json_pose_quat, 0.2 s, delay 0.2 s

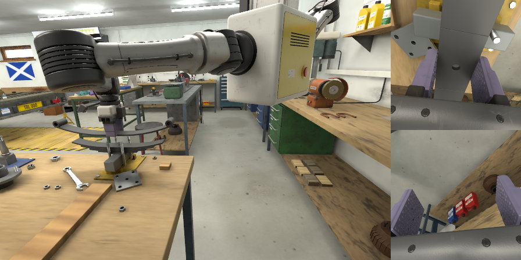R 275 -416 337, 0 0 -100, 0 -100 0, 94. L 384 444 163, 0 0 -100, 64 -77 0, 45. Base. Camera -347 710 383, 70 -65 -30, -69 -72 -4
{"right": {"position": [0.275, -0.416, 0.337], "rotation": [0.001, 1.000, 0.000, 0.000], "gripper": 0.094}, "left": {"position": [0.384, 0.444, 0.163], "rotation": [0.000, 0.940, 0.340, 0.001], "gripper": 0.045}, "base": [0.000, 0.000, 0.000]}

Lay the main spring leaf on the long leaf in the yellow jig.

{"right": {"position": [0.275, -0.415, 0.336], "rotation": [0.000, 1.000, 0.000, 0.000]}, "left": {"position": [0.396, 0.432, 0.154], "rotation": [0.002, 0.942, 0.337, 0.002], "gripper": 0.035}}
